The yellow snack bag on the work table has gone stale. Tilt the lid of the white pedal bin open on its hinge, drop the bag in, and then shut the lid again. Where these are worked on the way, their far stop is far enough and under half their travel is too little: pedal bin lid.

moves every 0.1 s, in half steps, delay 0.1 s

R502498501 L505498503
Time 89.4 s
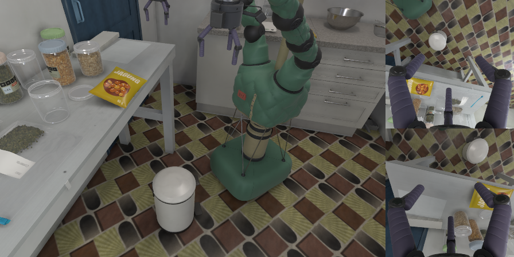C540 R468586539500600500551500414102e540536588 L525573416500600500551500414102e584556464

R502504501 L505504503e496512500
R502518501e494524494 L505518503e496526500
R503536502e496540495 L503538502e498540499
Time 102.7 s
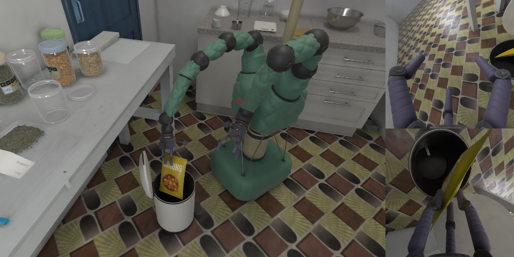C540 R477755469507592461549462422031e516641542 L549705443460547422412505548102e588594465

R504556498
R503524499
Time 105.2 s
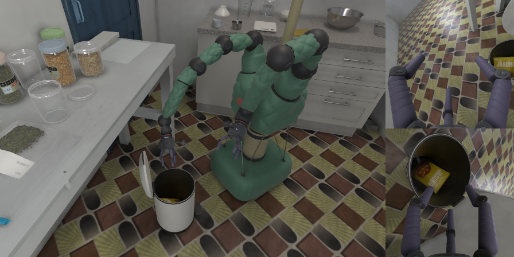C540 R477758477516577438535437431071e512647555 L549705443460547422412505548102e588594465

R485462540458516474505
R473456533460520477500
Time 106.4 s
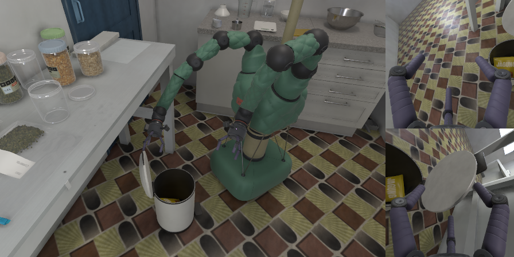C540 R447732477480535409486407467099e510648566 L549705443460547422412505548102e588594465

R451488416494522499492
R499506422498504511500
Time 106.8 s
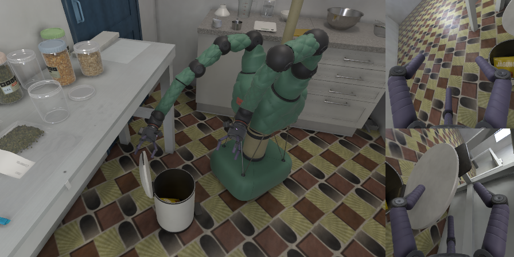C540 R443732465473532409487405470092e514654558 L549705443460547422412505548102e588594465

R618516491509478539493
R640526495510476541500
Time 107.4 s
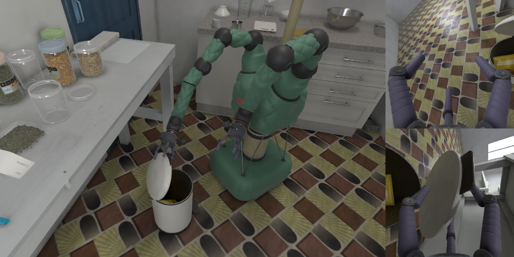C540 R474739463477529407524409465085e523651558 L549705443460547422412505548102e588594465

R636546481506494536511
R629556481504498535500
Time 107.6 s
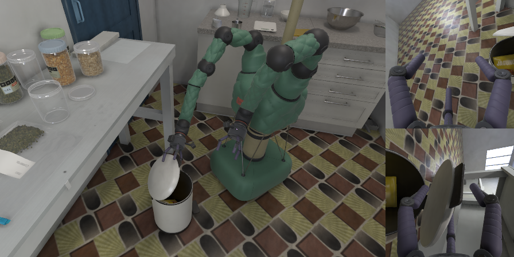C540 R486743461476528407535413465096e529652557 L549705443460547422412505548102e588594465

R622570482505498534504 L502498501
R607588487503500533500
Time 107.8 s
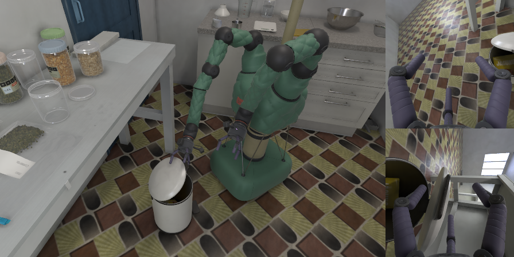C540 R496748459474527407543417464100e535657555 L549705443460547422412505548102e588594465

R588600491504500531500e559602478
R566604496504502528500e546608479
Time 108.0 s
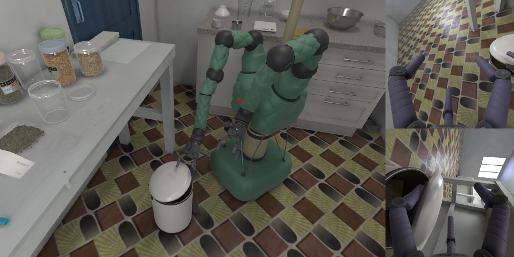C540 R504757458471526408551422463100e541665553 L549705443460547422412505548102e588594465

R545600500505502526500e532600482
R528586501505500522500e523590486
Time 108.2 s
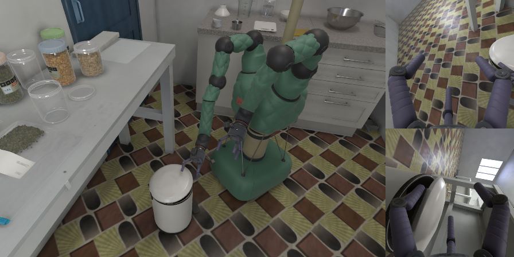C540 R509766458469524408557427462100e544673552 L549705443460547422412505548102e588594465

R520570505504498517500e513570494
R537544523
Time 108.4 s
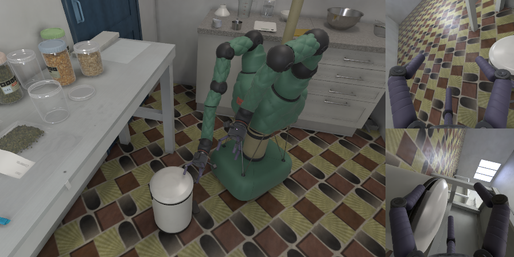C540 R510773458468524408561431461100e545680551 L549705443460547422412505548102e588594465

R564516545
R581476560502500501500e501458529
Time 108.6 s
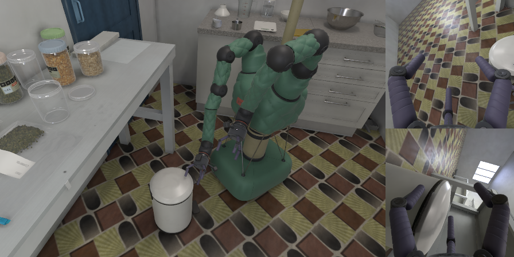C540 R515775461468524408562432461100e546682552 L549705443460547422412505548102e588594465

R581440562e494424532
R576410556
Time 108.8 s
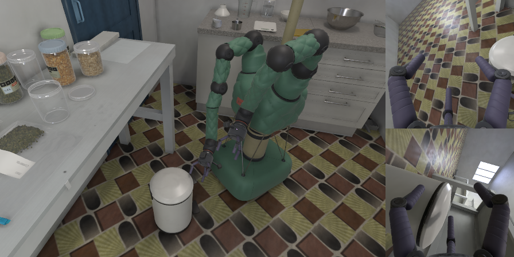C540 R522772466468524408562432461100e545676555 L549705443460547422412505548102e588594465

R572396552
R561398545
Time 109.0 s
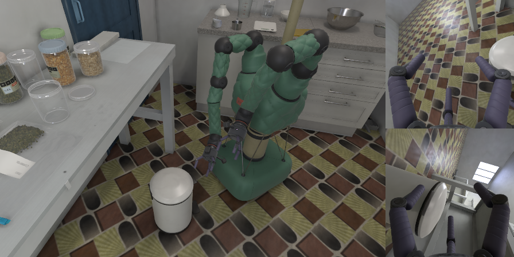C540 R528764471468524409562433460100e544667557 L549705443460547422412505548102e588595465

R554410538
R536438525
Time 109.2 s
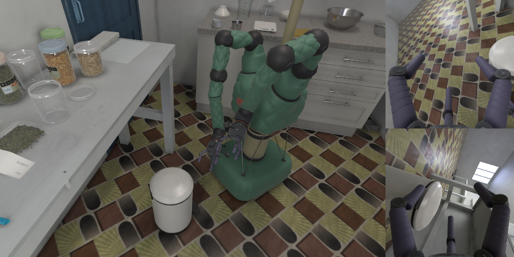C540 R532756474468525409562433460100e543659558 L549705443460547422412505548102e588595465

R520464513
hold
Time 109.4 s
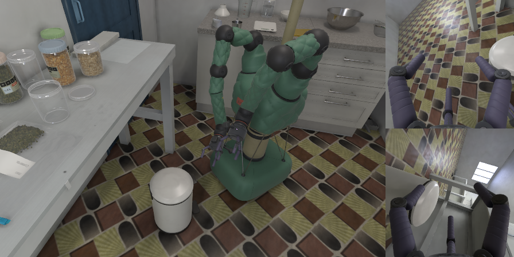C540 R535753476468525408562433460100e543656559 L549705443460547422412505548102e588595465

hold
hold
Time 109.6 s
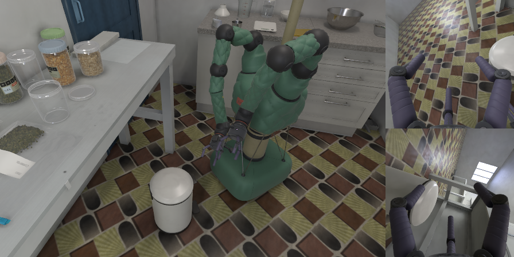C540 R535752476468524408562433460100e543655559 L549705443460547422412505548102e588595465

hold
hold
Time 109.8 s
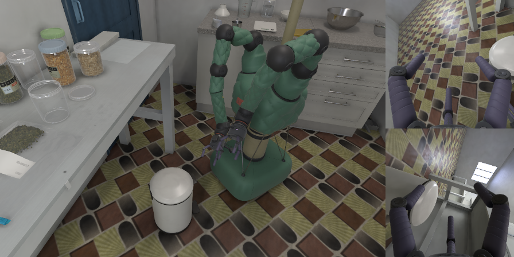C540 R535752476468524408562432461100e543655559 L549705443460547422412505548102e588594465

hold
hold
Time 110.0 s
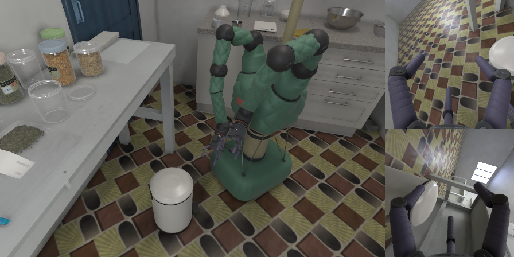C540 R535752476468524408562432461100e543655559 L549705443460547422412505548102e588594465

hold
hold
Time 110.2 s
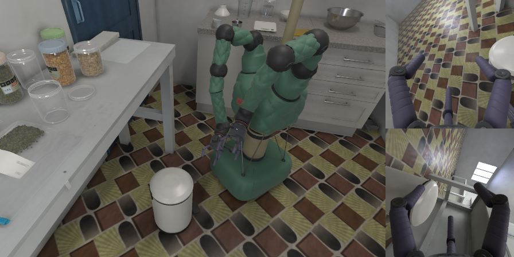C540 R535752476468524408562432461100e543655559 L549705443460547422412505548102e588594465

done
